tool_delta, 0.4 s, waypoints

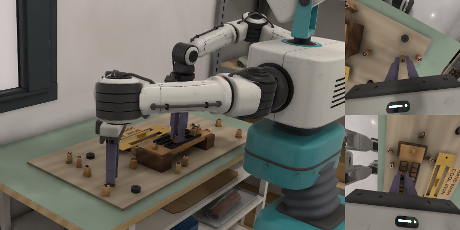R 58 529 1341, 0 100 0, -80 0 59, 15. L -118 577 1140, 0 100 0, -7 0 -100, 24. Base. Camera 615, 3 32 95, 100 -8 0

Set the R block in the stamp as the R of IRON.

R500500501500500500512 L500500502500500500483 B500500500
